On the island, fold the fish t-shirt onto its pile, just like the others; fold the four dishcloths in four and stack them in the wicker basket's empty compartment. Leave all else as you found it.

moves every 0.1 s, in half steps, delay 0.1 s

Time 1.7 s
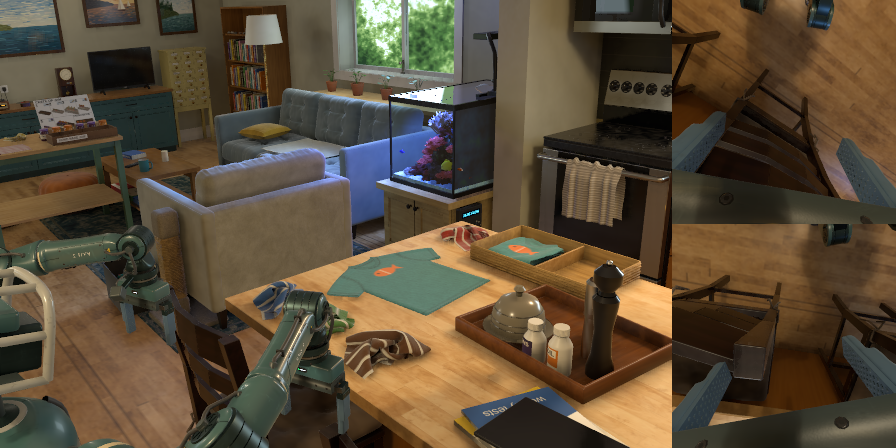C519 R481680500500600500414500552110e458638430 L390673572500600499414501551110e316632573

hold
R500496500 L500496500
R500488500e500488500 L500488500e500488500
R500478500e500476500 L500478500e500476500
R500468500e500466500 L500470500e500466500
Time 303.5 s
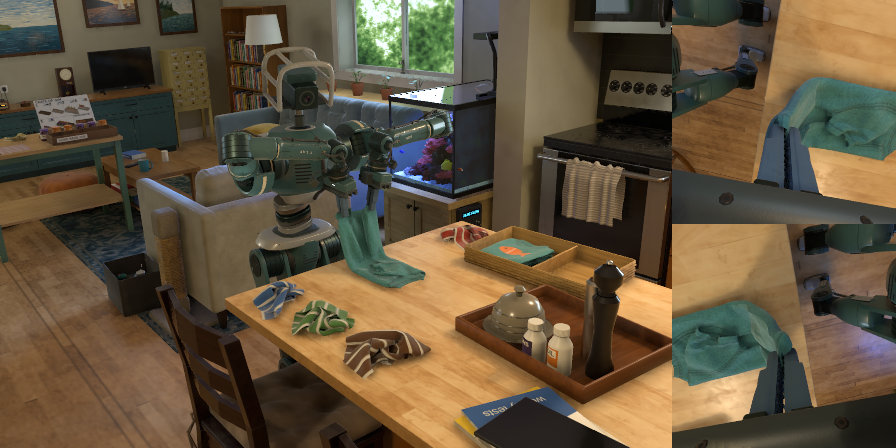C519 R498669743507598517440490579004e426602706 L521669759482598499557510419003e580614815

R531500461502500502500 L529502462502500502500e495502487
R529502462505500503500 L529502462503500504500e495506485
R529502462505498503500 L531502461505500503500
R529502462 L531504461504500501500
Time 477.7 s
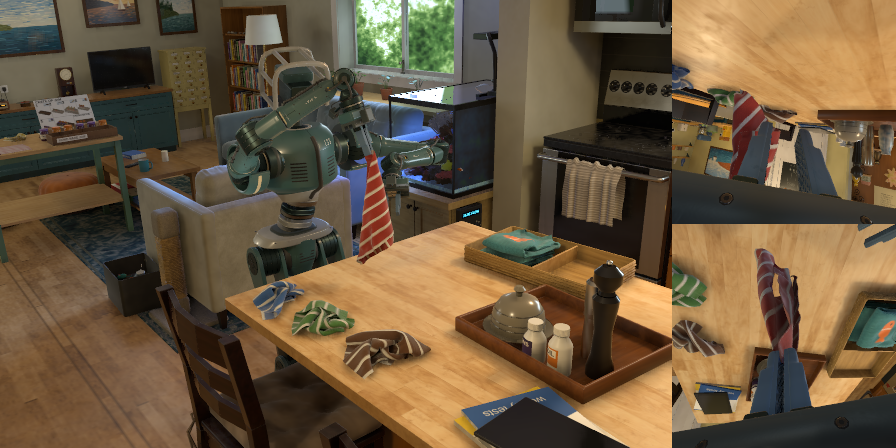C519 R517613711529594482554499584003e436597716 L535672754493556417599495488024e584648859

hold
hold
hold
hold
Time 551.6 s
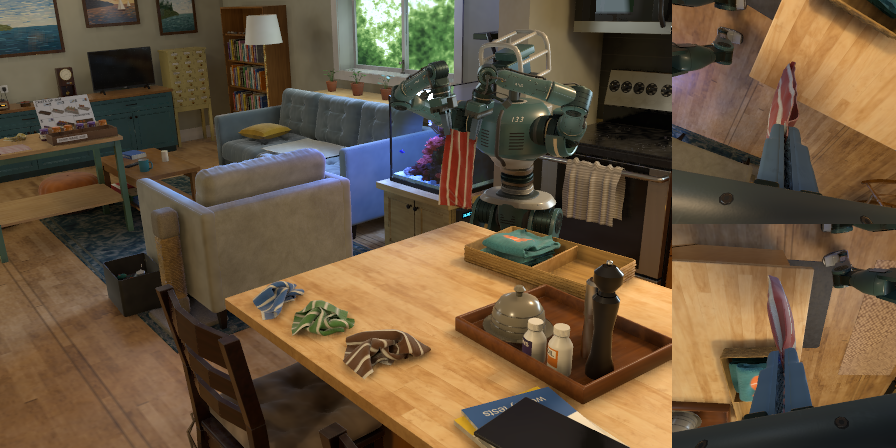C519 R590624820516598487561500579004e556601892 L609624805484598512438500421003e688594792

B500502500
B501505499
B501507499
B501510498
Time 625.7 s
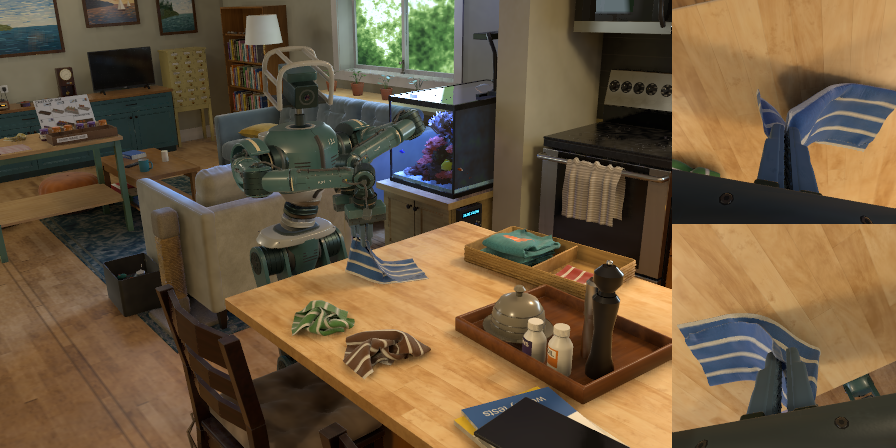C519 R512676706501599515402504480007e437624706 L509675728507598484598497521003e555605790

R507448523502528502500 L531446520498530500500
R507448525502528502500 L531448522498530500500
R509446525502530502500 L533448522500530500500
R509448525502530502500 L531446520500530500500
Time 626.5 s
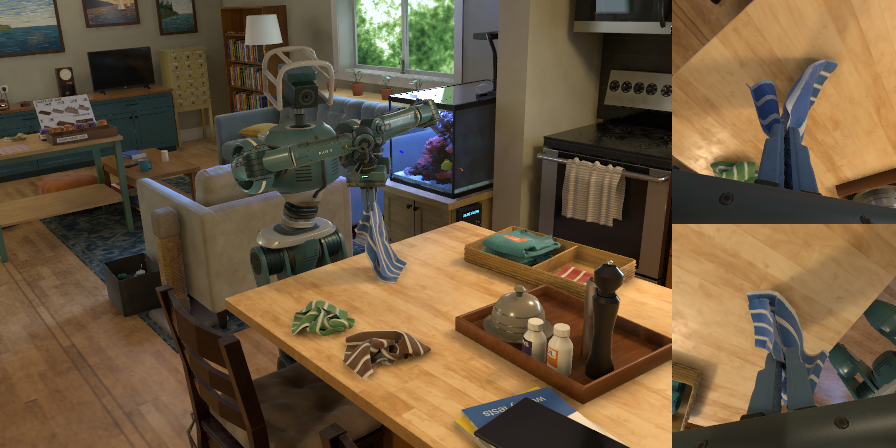C519 R516652716507599516403502525007e439612709 L522651738497598482597498475003e569601807

R502452522502530502500 L525450513498530500500
R500456518502532502500 L520456506500532500500
R497458517502532500500 L517458503502532500500
R496458519502530500500 L517460503500530500500
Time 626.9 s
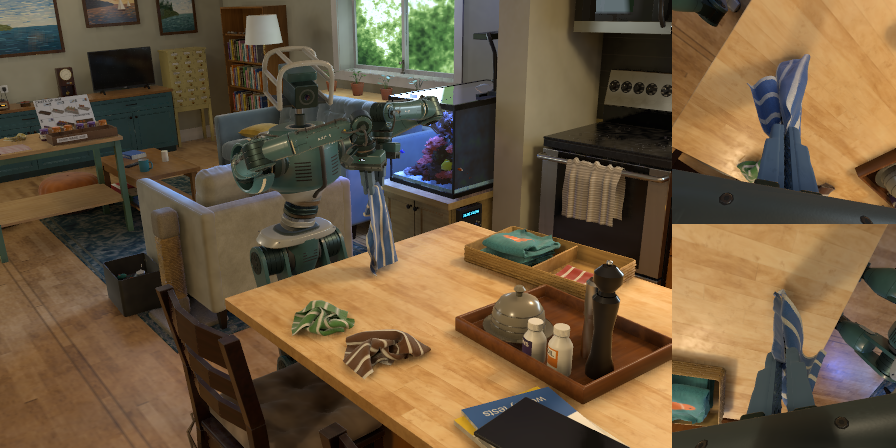C519 R516642721510598515412501547007e438606711 L527641740492598483588499453003e571600811

R496456519502530500500 L515458505500532500500
R496458519502532500500 L515458505500532500500
R495460517502532500500e488468513 L515458503500532502500
R495458517502530500500 L517458503500530502500
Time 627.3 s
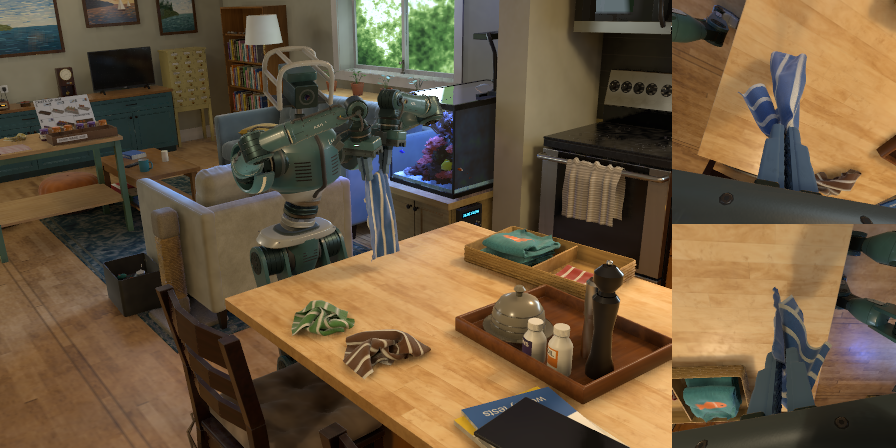C519 R515632725514598514426501567007e436600713 L530631741487598485574500433003e571600812

R496458519502530500500 L517458505500532500500
R498460519502530500500 L515462503500530500500e494490501
R498476511502518500500 L509478502500518500500
L502492500
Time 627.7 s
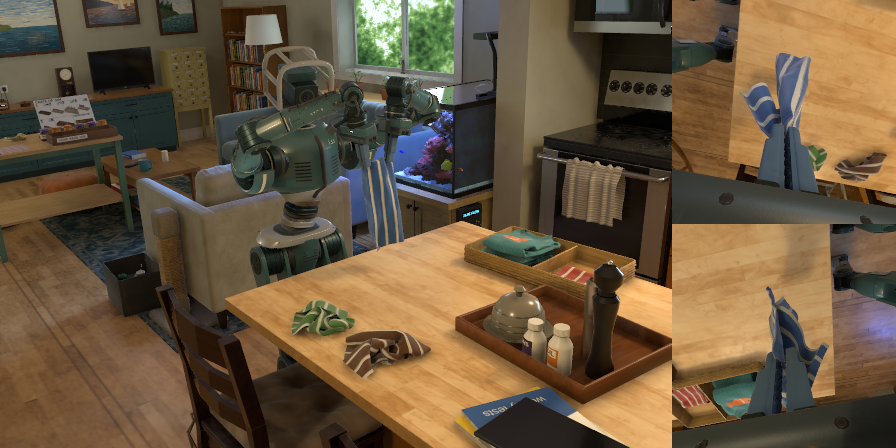C519 R515624729517598512441500581006e435595716 L533623742483598488559500419003e570598812

hold
R500500498500500500500
R500500500
hold
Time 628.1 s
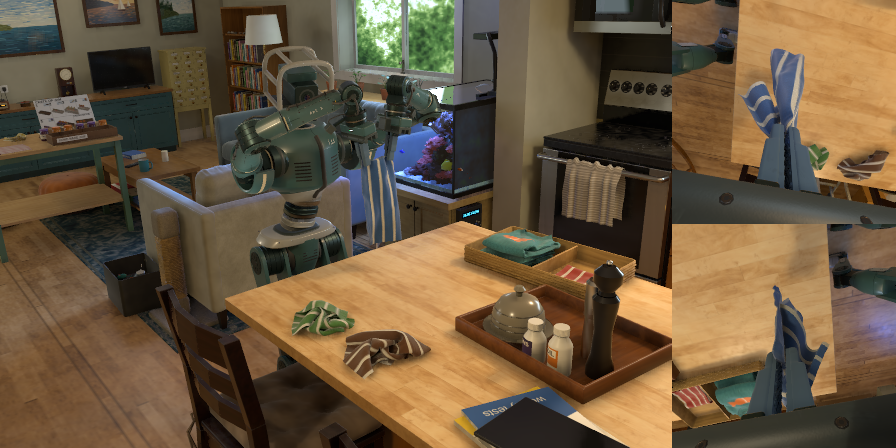C519 R515624728517598512441500581006e435595715 L533623742483598488559500419003e570598812

L502502502
hold
hold
hold
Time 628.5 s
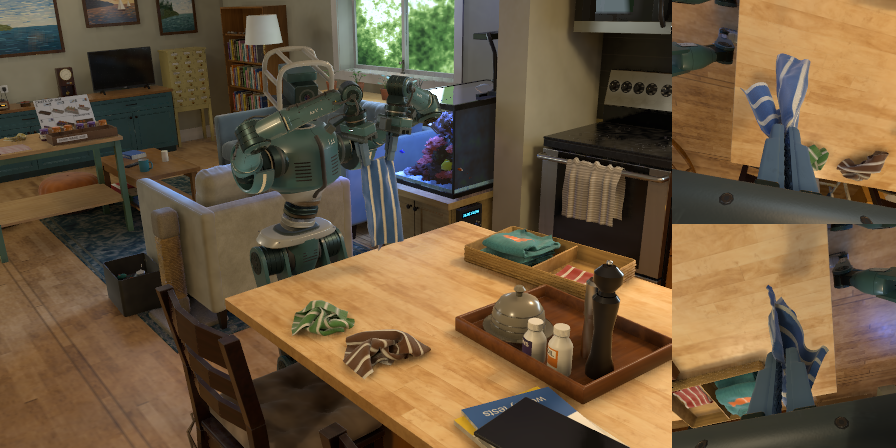C519 R515624728517598512441500581006e435595715 L533623742483598488559500419003e570598812

hold
hold
hold
hold
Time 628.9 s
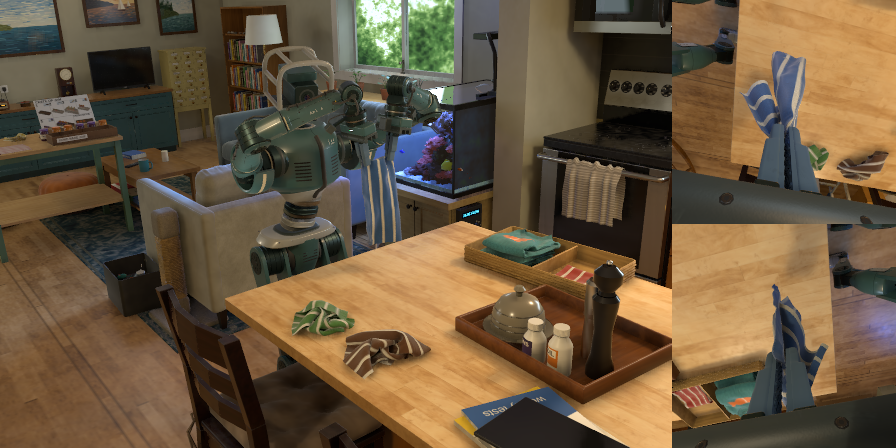C519 R515624728517598512441500581006e435596715 L533623742483598488559500419003e570598812

hold
hold
hold
hold
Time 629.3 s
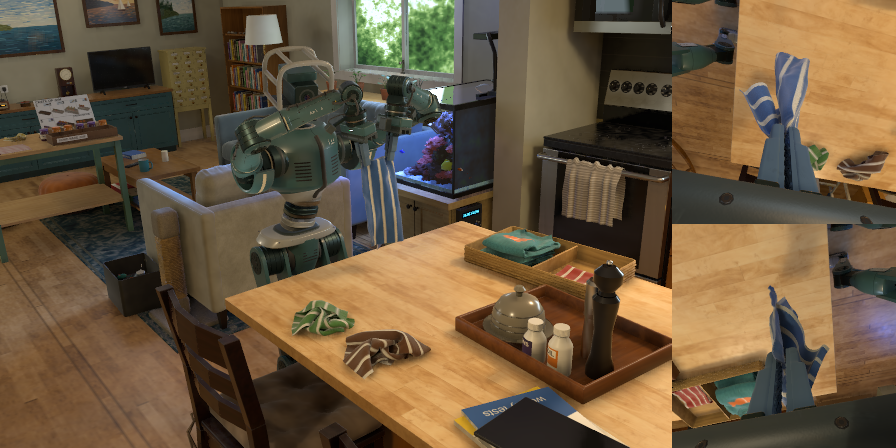C519 R515624728517598512441500581006e435596715 L533623742483598488559500419003e570598812

hold
hold
hold
hold
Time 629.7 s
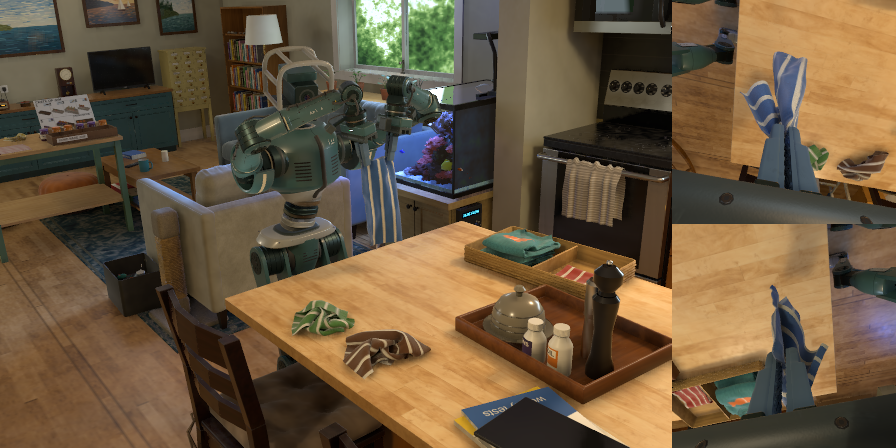C519 R515624728517598512441500581006e435595715 L533623742483598488559500419003e570598812

hold
hold
hold
hold
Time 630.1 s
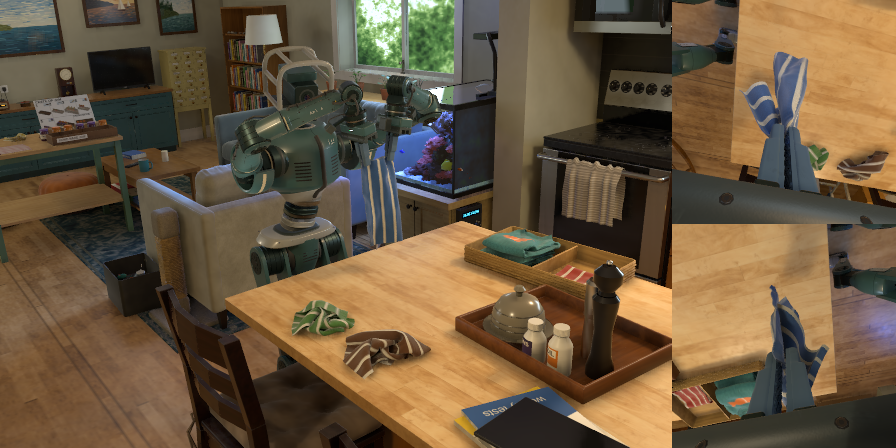C519 R515624728517598512441500581006e435595715 L533623742483598488559500419003e570598812

hold
R478510512500492500500 L475510517500492500500
R458522523498484500500 L447520533500486500500
R449524528498482500500 L436522539500484498500
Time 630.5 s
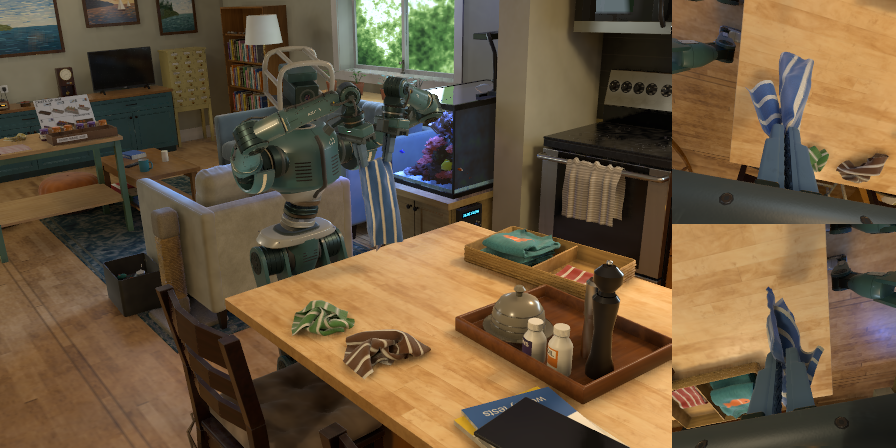C519 R510627731516598512436501577006e431597714 L528626746484598487564500423003e571598813

R449524528500482502500 L439522541500482500500e499486515
R450526528500482502500 L441524540502482502500e496484513
R454526525498484502500 L444524537502484502500
R472530514500490502500 L465528521502490500500
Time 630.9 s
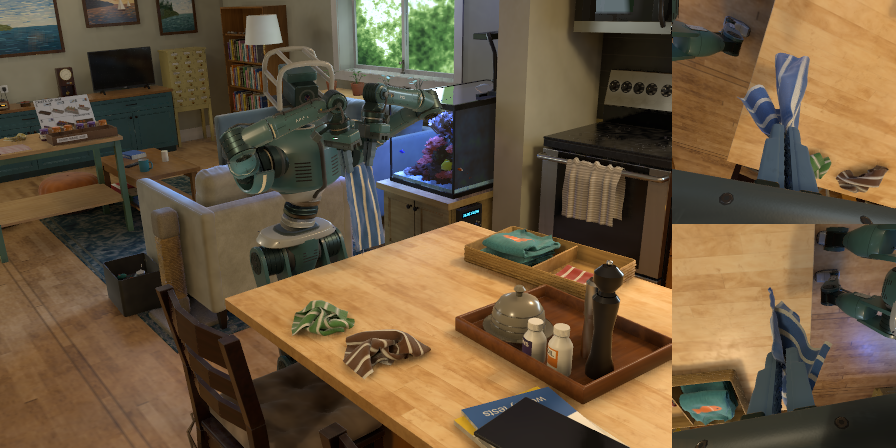C519 R499632737514598514427501568007e423600711 L515631754487598486574500432003e570595816

R493534504503496504500e493510495 L491534506502496502500
R504538497 L504538497503500504500
R506538497501500504500 L506538497
R504536497 L502536498502500502500
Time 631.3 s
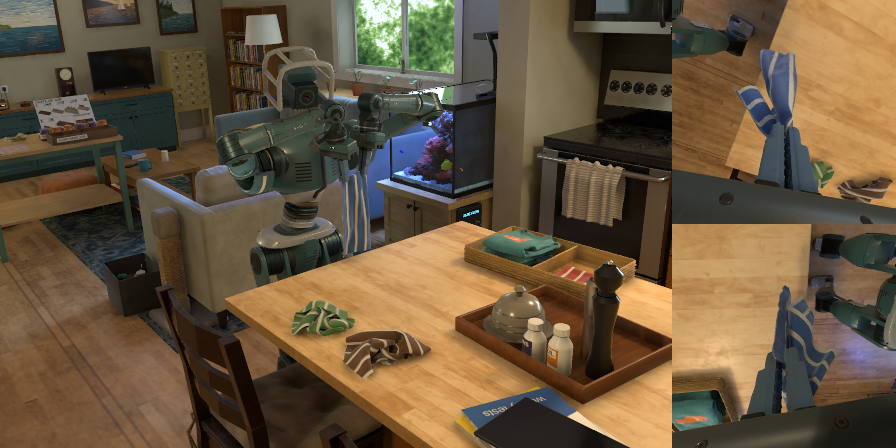C519 R499640737511598515426498567007e422603710 L514639755486598487575502433003e572599815

R505536495502500502500 L505536495503500504500
R519534482504500501500 L519536482
R533532471503500504500 L533534471503500504500e509520496
R539532468503500504500 L538532466503500504500
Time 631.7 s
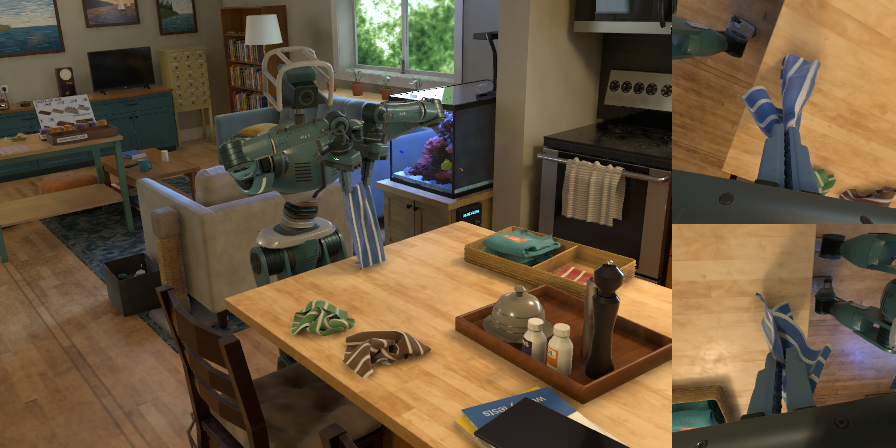C519 R502648734509598517426495567007e425607708 L518647751484598489575505433003e574603814

R538532466503500504500 L538530466503500504500
R538530466503500504500 L536530466503500504500
R538530466502500502500e535510503 L538532466
R539532468502500502500 L538532466502500502500
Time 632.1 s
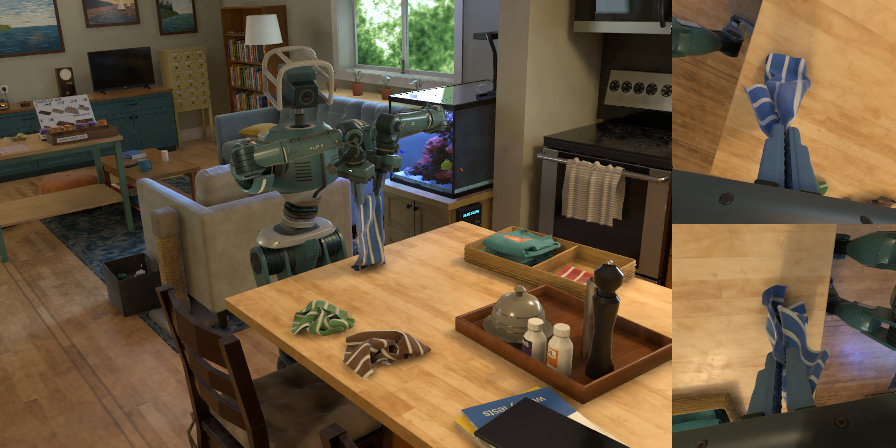C519 R511655726506598520426491566007e433611708 L526654744481598491574508433003e575609812

R539530468502500502500 L536532466503500504500
R535534469502500502500 L533534469
R531538473 L531538473502500502500
R528538476500500502500 L528538474e498516488
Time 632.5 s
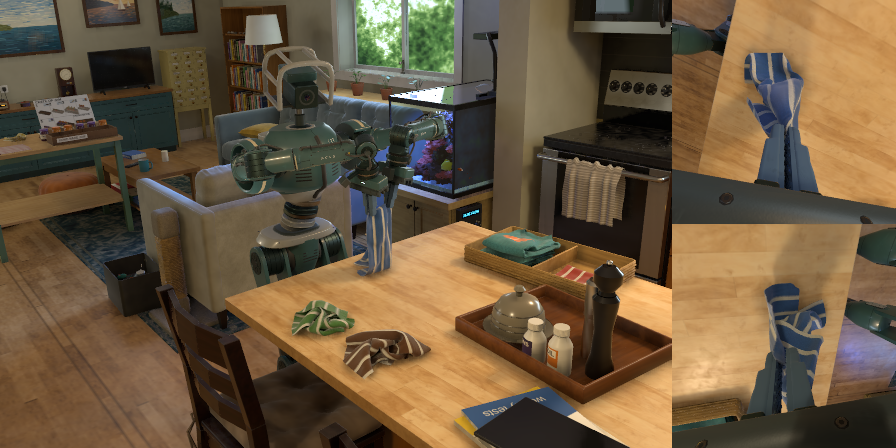C519 R518663720505598521426489566007e441616709 L534662737479598493574511434003e575615808

R528536474 L528538474
R530538474 L528538474500498502500
R530540476502502500500 L528538474
R528538476502502502500 L528538474
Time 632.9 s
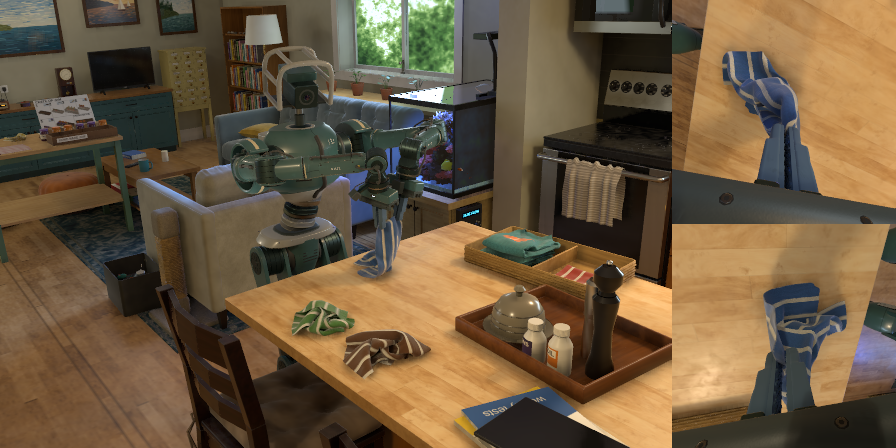C519 R525671714504597522426488566007e448621710 L540670731478597494574513434003e575620806

R528538474 L528538474500500500500
R530536476 L530538476502500502500
R528538476500500500500 L528538476
R524540479 L524540477
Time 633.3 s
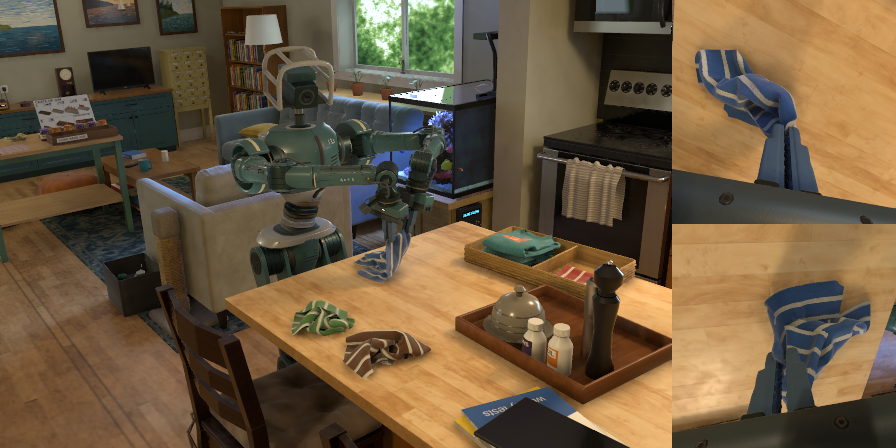C519 R531680709503597523426487566007e456626713 L546678726477597495574514434003e573625802

R522542479e530518517 L520542480498500498500e491514485
R521542482500500498500 L519542482
R521540482 L519542482498500498500
R521542482498500498500 L519542482
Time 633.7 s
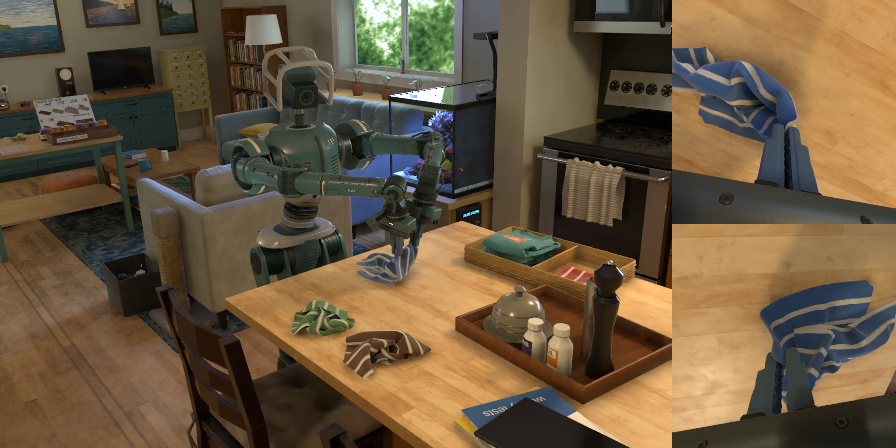C519 R536689704504597523426487566007e463631717 L551688721478597494574512434003e571629799

R521544482 L521542482498500498500
R521544484497500496500 L521542482
R521542484 L517542484500500498500
R514538487498500498500 L514538487499500496500
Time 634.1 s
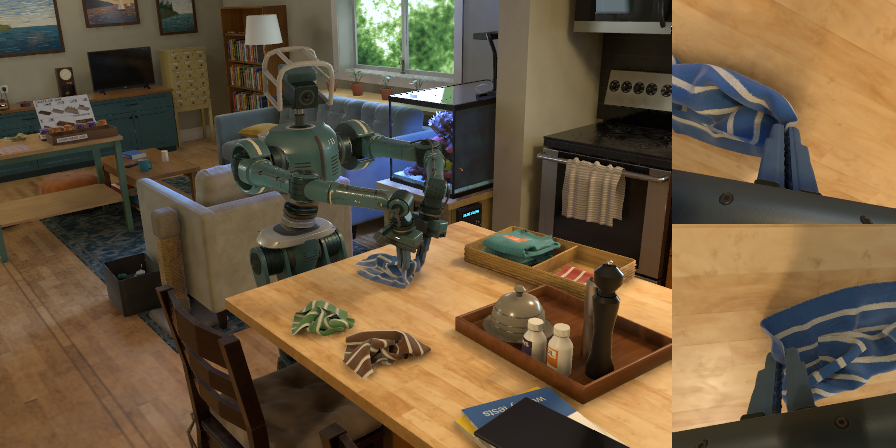C519 R540698700505598521426490566007e471638724 L555697718479598493574511434003e568635795

R509534492 L511534492497500496500
R507530493498500498500 L507530493
R507530496e540520547 L505530495
R506520497500500498500e538514548 L503520495
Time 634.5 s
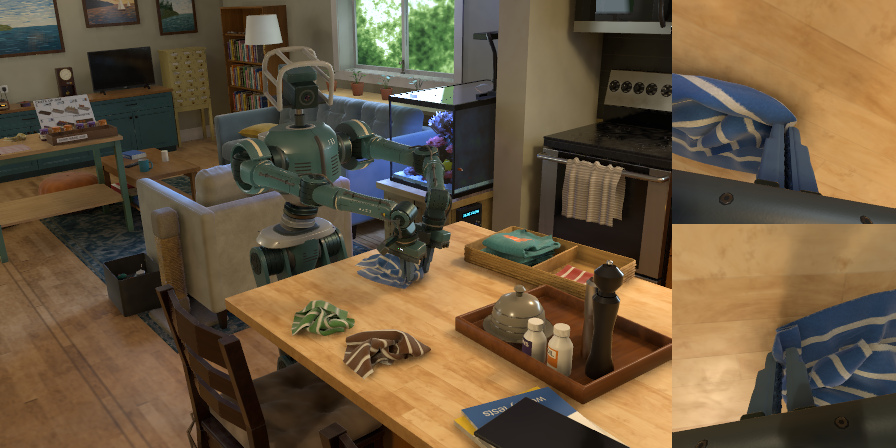C519 R542705699506598520426491566007e478642732 L557704716481598492574509433003e567639794

Re515506524
hold
hold
R500500500
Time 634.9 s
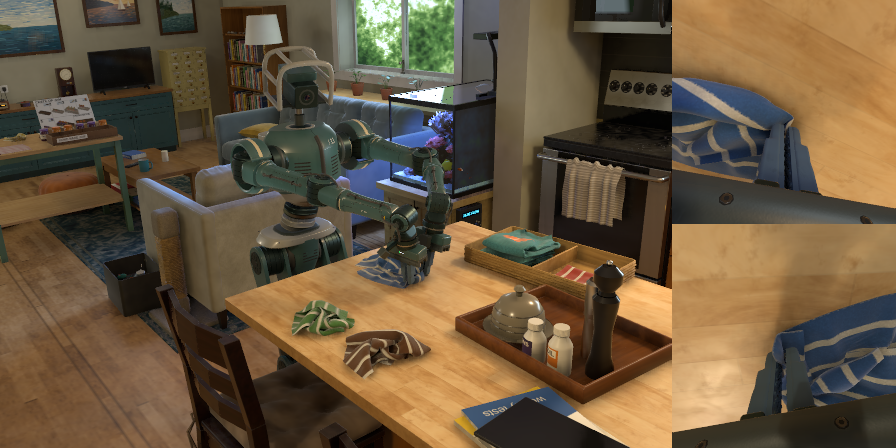C519 R542706699507598520426492566007e480643735 L557705716481598492574509433003e566640794

hold
R500500500500500500517 L500500500500500500521
Re495500493 L500498500
R500498500e489498486
R500498498e492496489
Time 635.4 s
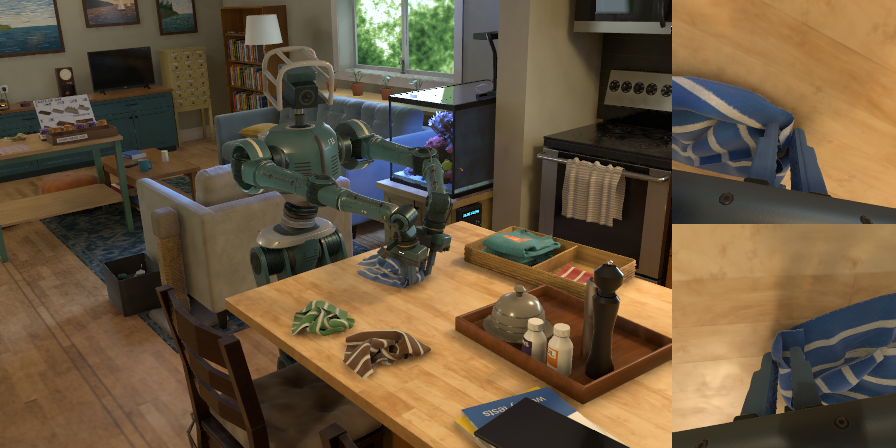C519 R542706699506598520426491566023e479643733 L557705716481598492574509433022e566640794

hold
hold
hold
R500496500500502500500e496500493 L500498500
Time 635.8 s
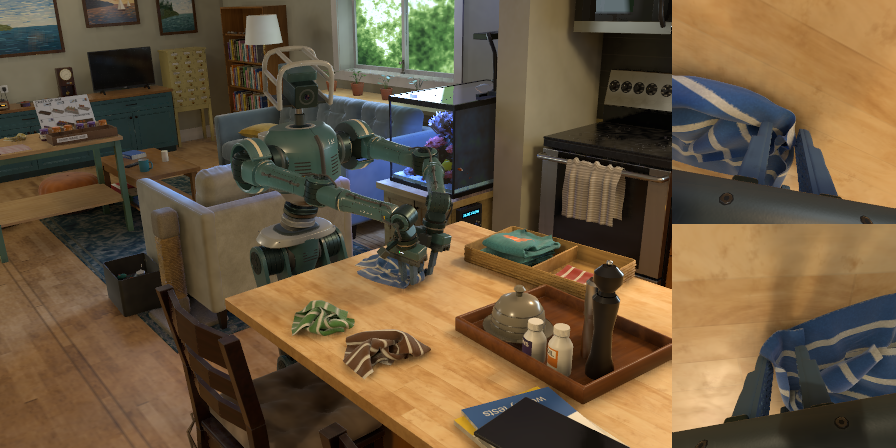C519 R542706699507598520426492566024e479643733 L557705716481598492574509433024e566639794

R500482500498504500500e468484463 L502484502498500498500
R498468500498506498500 L507470503497502496500
R492458502497508496500 L509462502497504496500
R493452505497508496500 L509458502497504496500
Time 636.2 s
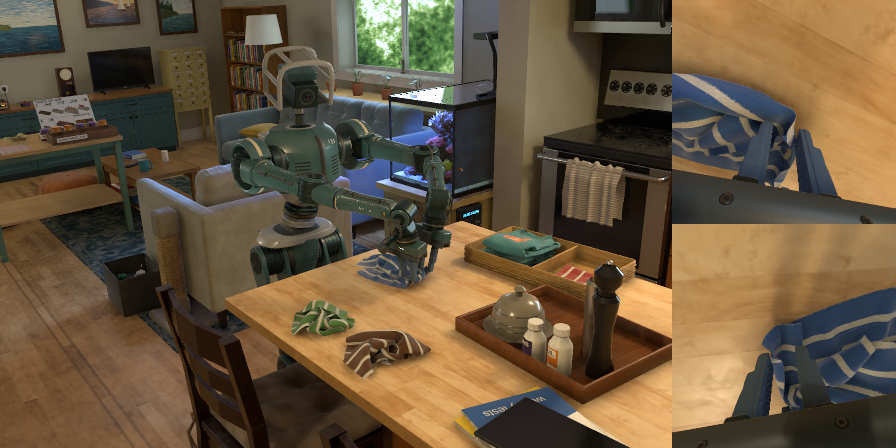C519 R542701699508598518428493569024e470638723 L558701716482598491574507433024e568636795

R481456508498508498500 L506462509497506496500
R460470516498506498500 L502472522498506498500
R445478521498506498500e416470447 L500478533498506498500e525478532
R434480527498506498500e412468456 L499478537500508498500e528476537
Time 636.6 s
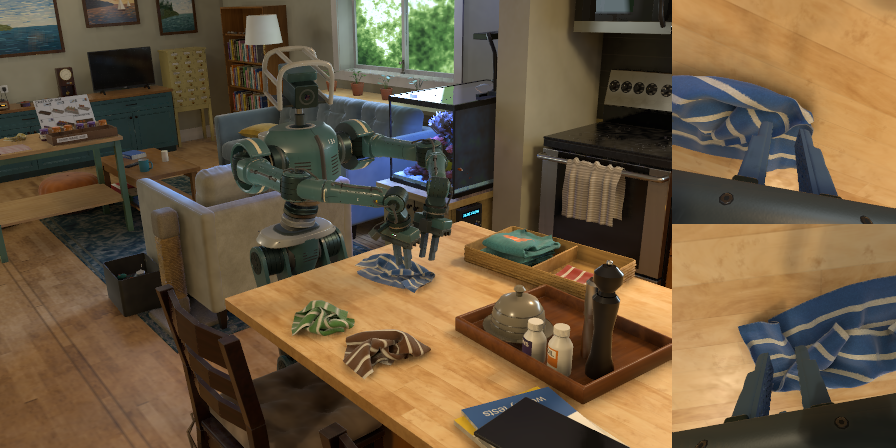C519 R535693701511598515432496573024e455631713 L559693719484598489571504430024e572632800

R427478533498506500500e411470462 L500476541500510498500e523480536
R423476532498506500500 L500476543500510498500
R423476532498506500500 L501476545500508498500
R425476531498506500500 L500476543498508498500
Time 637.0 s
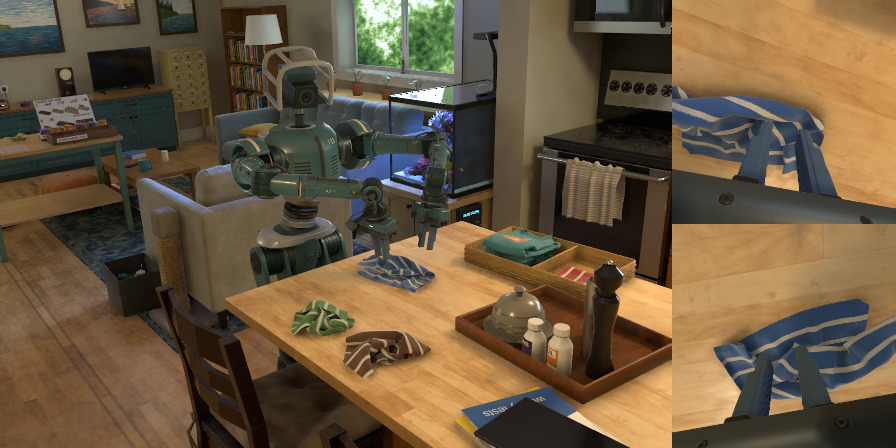C519 R519688708513598513436498577024e436625706 L559688729485598490566502425024e578628809

R425476531498506500500 L500476543497510496500
R423476532498506498500e422478495 L498476543499510496500
R427478531498506500500 L498476541500508498500
R453486519 L499484527
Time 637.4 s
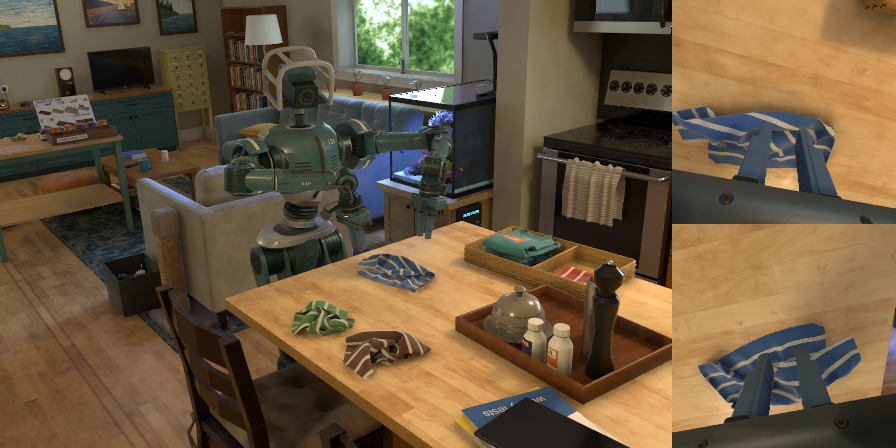C519 R503683715514598510440501580024e418621704 L559683738486598489560500420024e582625818

L502496508500502500500
hold
R502502500500500500500
hold
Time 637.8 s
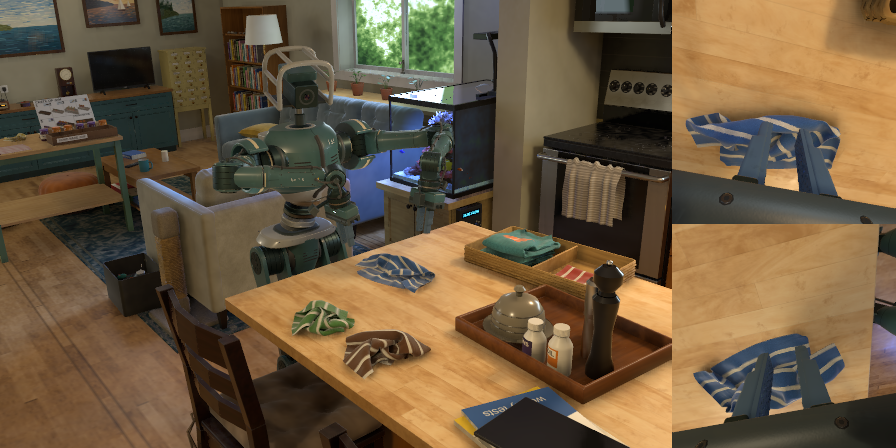C519 R499682716514599510441500581024e417621704 L559682740486598489559499419024e583625819

R498500500
R500500500500500500506 L500500500500502500506
R501504506500512502500 L495502493500510500500
R501506514500524502500 L489504488502520500500
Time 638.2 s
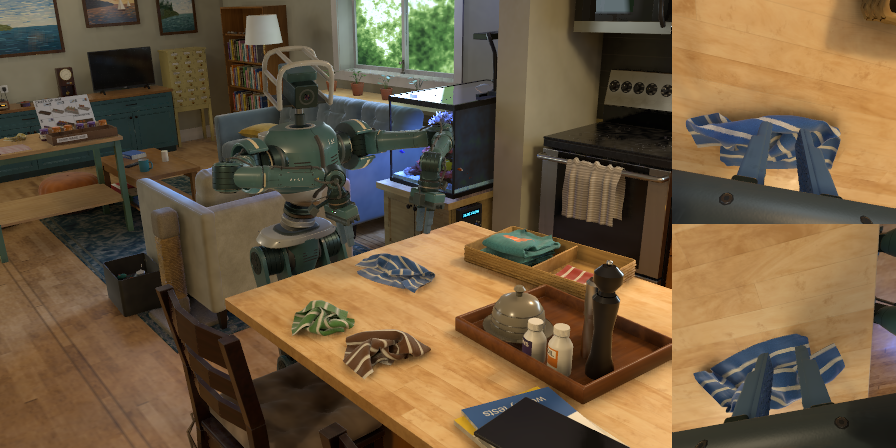C519 R499682717514599510442500582028e417621704 L559682740486598489558499418030e582625818

R499508516500530502500 L487506484502524498500
R499510516500532502500 L486506482500524498500
R501508516498532502500 L487506484500526498500
R501508516498530502500e509488502 L487506484500526498500
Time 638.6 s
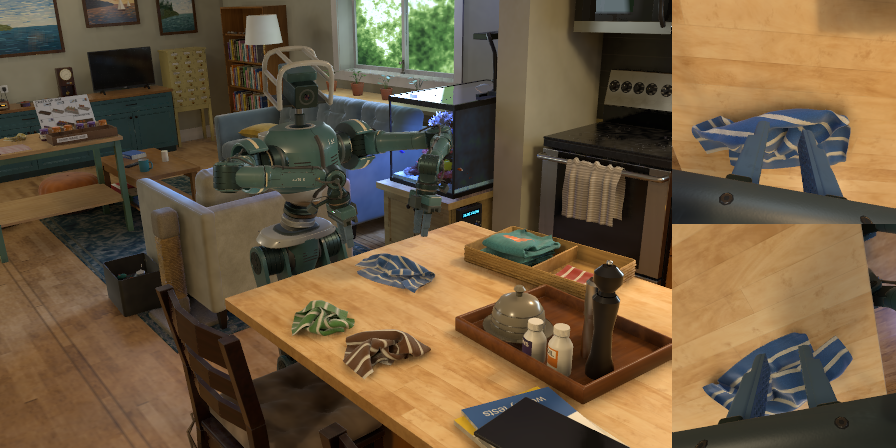C519 R499684720514599506463499593030e418620704 L556683737485599493542500409030e580626813

R499508516500530502500 L487506484500524498500e487500476
R500508518500530502500 L487506484502524498500e485496476
R500508518500532502500 L487504484500526498500
R499510516498532502500 L487506484500526498500
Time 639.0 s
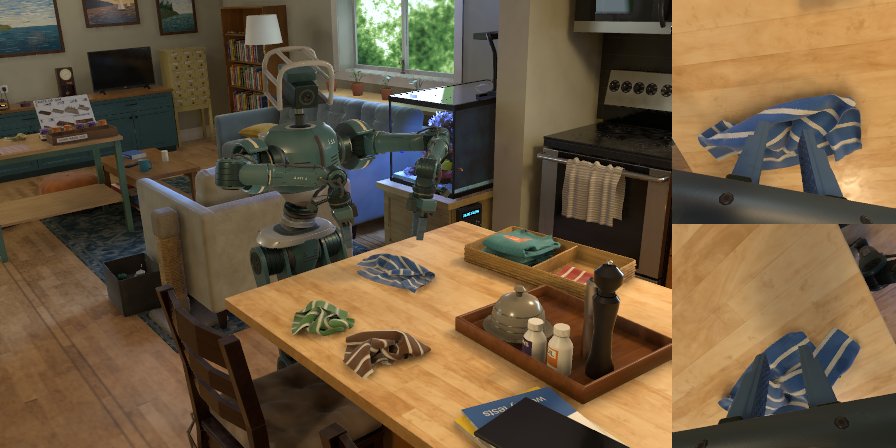C519 R499686724513599503485499599030e420619705 L553684733486599496523500403030e577626807

R499508516498530502500 L489506484500524498500
R499508516500530502500 L489506484502524498500
R499508516500532502500 L487506484502526498500
R499510516500532502500 L487506484500526498500
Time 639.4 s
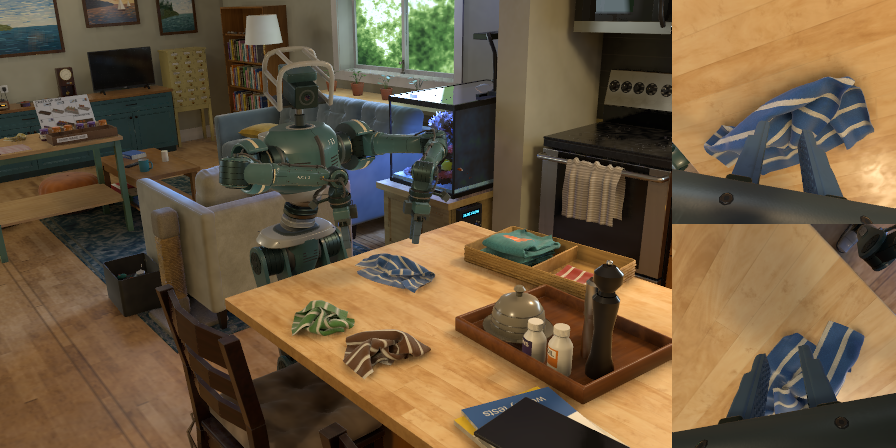C519 R498687728512599499510500600030e422618705 L550685730487599499504500400030e573628802

R500510518500530502500 L487506484500524498500
R500508518500530502500 L487506484500524498500
R503510516500532502500e519492502 L485510487500526498500
R507514515502532502500e523494504 L484514489498526498500
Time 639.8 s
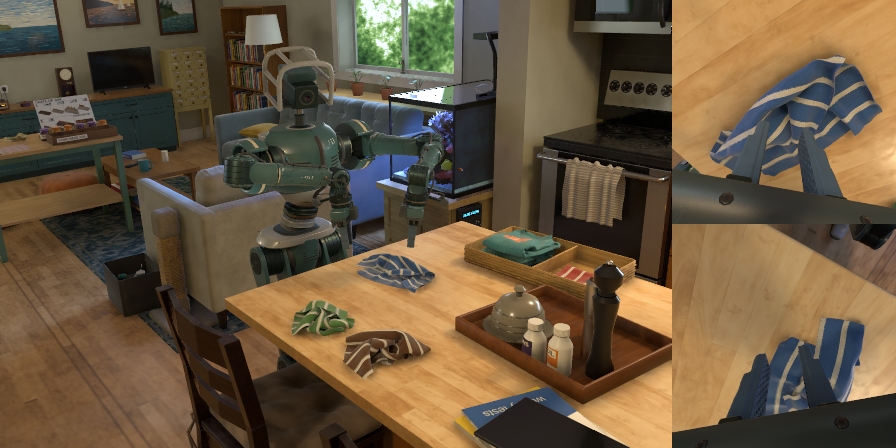C519 R498689732510599497533500594030e426617706 L547687726488599502484500401030e570629797

R509516513502534500500 L482516489498524498500
R509516515502534500500 L482516489499524496500
R509516515502532502500 L482514489499526496500
R509516515502532502500 L482514491498526498500
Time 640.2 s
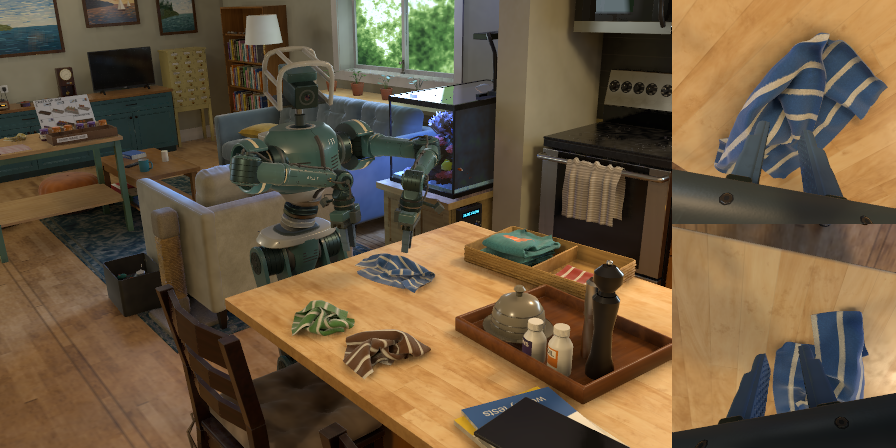C519 R500693735508600496556499583030e432618706 L543690724491600503465500406030e566631794

R509516513502534500500 L482514491498524498500e487500488
R509516515504534499500 L482516489497524496500
R509514515504534499500 L482514489497524496500
R509514515502534502500 L482516489498526498500
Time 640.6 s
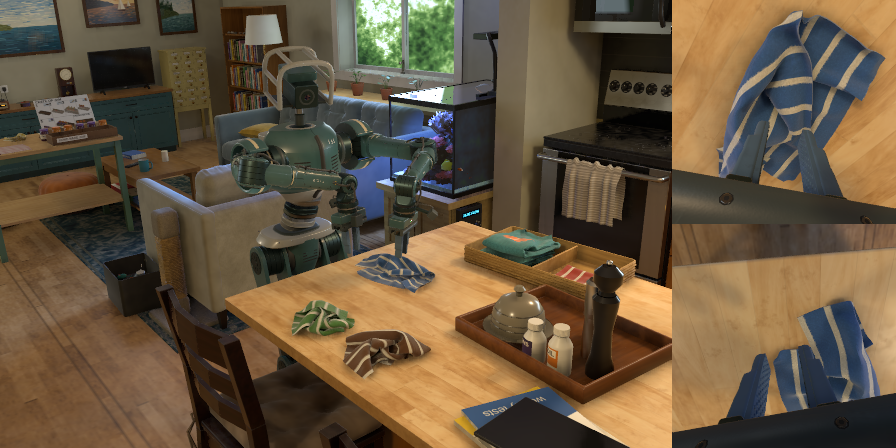C519 R502696738506600496575498566030e436620707 L539694721493600503448499415030e563632791

R509516515502532502500 L484516489498526498500
R509516515502532500500 L482514489500524498500
R509514513502534500500e519504504 L482514489499524496500
R509516515502534502500e519502504 L482516491497526496500
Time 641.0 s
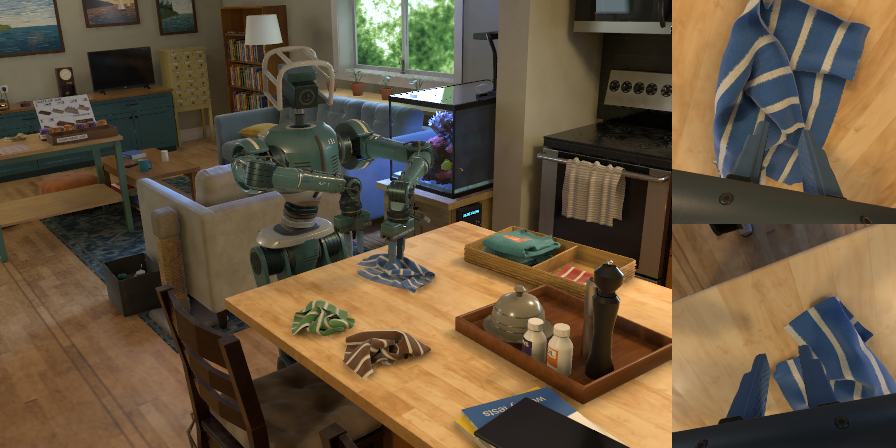C519 R504700741505600496590498544030e441621707 L535697719495600504432499426030e559634787

R509516515502532502500e522508506 L482516491498526498500
R507514515502530500500e517508505 L482514489498524498500
R504508509502520500500 L488508492498514498500
hold
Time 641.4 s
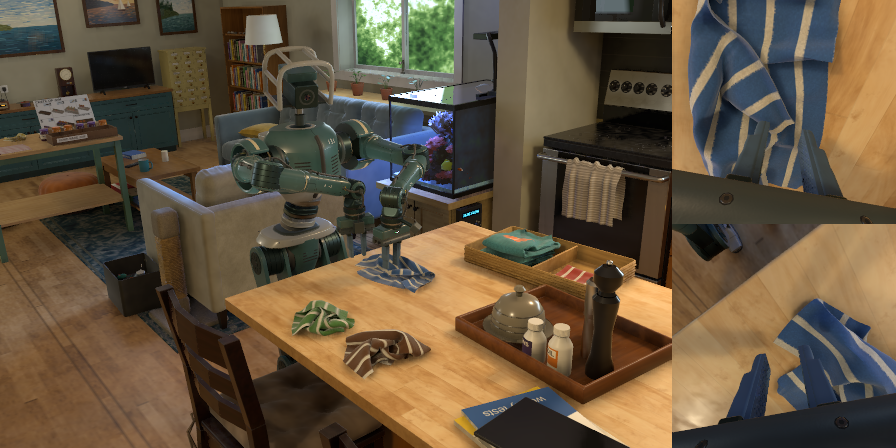C519 R506703745503600497598498522030e444623708 L532700717497600503420499440030e557635785

hold
hold
R500510500 L502510500
R500520500 L504522501
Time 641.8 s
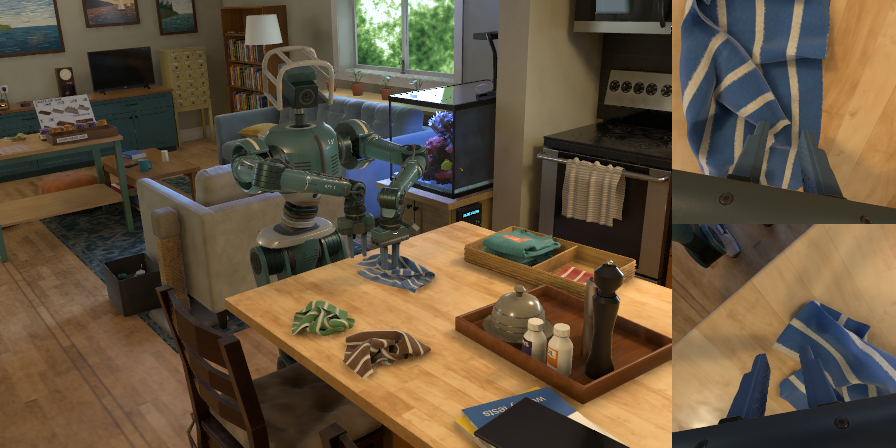C519 R506703745503600497598498521030e445623708 L531700717498600502420499441030e557636785

R500524500 L506526501
R500522500 L506524499
R500518500 L504520499
R500514500 L500514500
